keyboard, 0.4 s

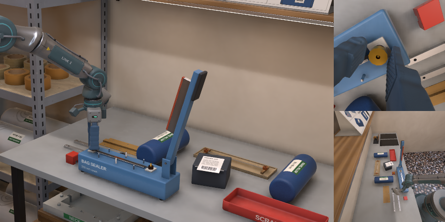R -232 760 1710, 0 100 0, -22 0 97, 32. Base. Camera 854, 1 34 94, 100 -4 0

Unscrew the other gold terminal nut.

> d12 s4 e51
